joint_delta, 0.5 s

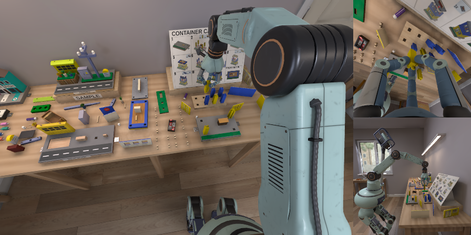R joints -8 35 70 -2 65 89, 578 86 933, 0 0 -100, 18 -98 0, 15, tips 0 -14 145, 14 6 146, -15 8 146. Torso joints 214. Base. Camera 45 213 1448, 54 2 -84, 4 -100 0

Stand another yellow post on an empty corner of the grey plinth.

R454354783470371566486t500505498i486496493m514495494
